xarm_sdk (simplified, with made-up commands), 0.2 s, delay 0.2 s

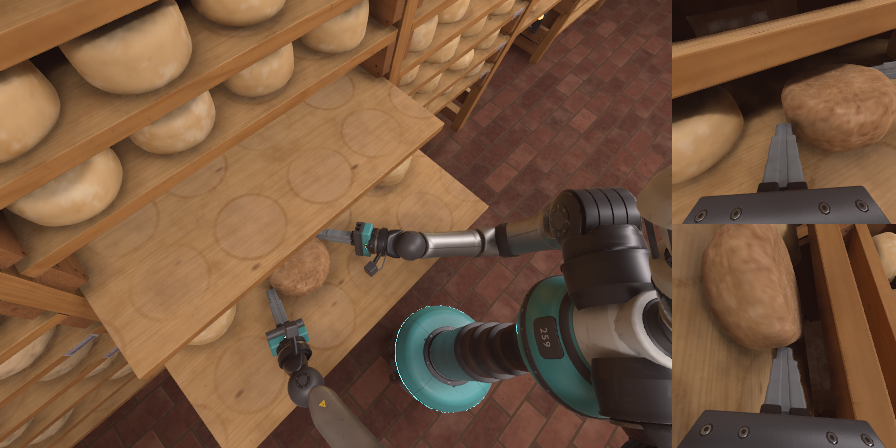R 475 -255 50, 95 -19 -25, 16 -38 91, 0. L 577 -99 36, 42 -82 -39, -90 -42 -9, 0. Camera 457 58 813, -3 -41 -91, -100 -3 4
right.set_servo_cartesian([475.1, -255.3, 49.9, 105.4, -19.2, 73.4])
right.set_gripper_position(0)
left.set_servo_cartesian([577.0, -99.4, 36.1, -167.4, -66.3, -76.7])
left.set_gripper_position(0)

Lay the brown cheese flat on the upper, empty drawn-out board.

right.set_servo_cartesian([463.9, -198.0, 50.3, 116.5, -32.1, 69.5])
left.set_servo_cartesian([550.6, -58.7, 38.1, -173.6, -62.9, -74.0])
